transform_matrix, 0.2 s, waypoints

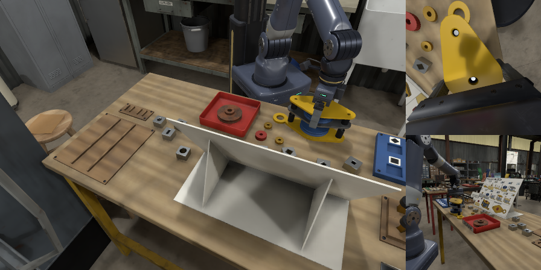R 470 -95 73, 1 0 -100, -58 81 -1, 101. Camera 916 -630 607, -67 22 -70, 36 93 -6
matrix: -0.812 -0.584 0.007 0.470 -0.584 0.812 -0.005 -0.095 -0.003 -0.008 -1.000 0.073; gripper: 0.101

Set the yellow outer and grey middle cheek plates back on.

matrix: -0.812 -0.584 0.008 0.470 -0.584 0.812 -0.005 -0.094 -0.003 -0.009 -1.000 0.065; gripper: 0.091
